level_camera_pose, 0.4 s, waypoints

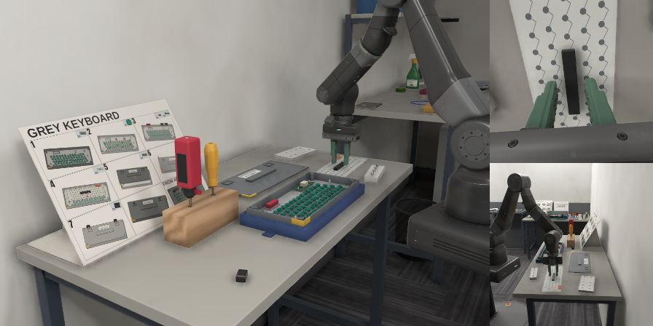R 301 422 1435, 0 100 0, -85 0 52, 30. Base. Camera 448, -1 28 96, 100 2 0
R575605609500600500415500552030 B500500500

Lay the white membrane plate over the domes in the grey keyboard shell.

R575608609
